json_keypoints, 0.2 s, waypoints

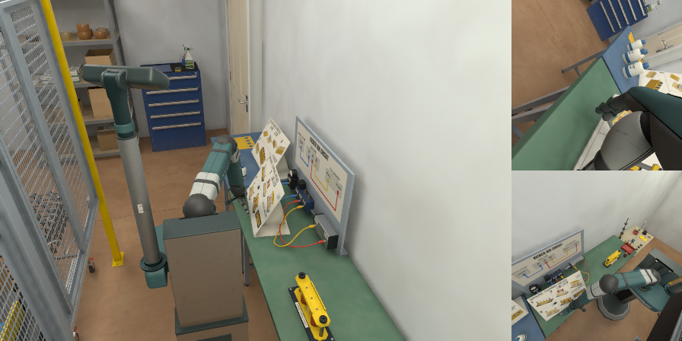R 609 -264 35, -2 -34 -94, 100 0 -2, 96, tips 15 -12 123, 24 106 124, 6 106 126. Base. Camera -968 7 1234, 84 -18 -52, -21 -98 0
{"arm": {"points": [610.8, -223.1, 147.4, 550.8, -264.2, 35.7, 666.8, -264.7, 33.8], "thumb": [15.0, -12.0, 123.0], "index": [24.0, 105.8, 124.3], "middle": [6.0, 106.3, 125.8]}, "base": [0.0, 0.0, 0.000]}

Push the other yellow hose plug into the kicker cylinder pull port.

{"arm": {"points": [611.8, -225.4, 142.2, 551.5, -266.4, 30.6, 667.5, -267.4, 28.6], "thumb": [15.2, -12.1, 123.3], "index": [23.9, 105.8, 123.9], "middle": [6.0, 106.3, 125.9]}}
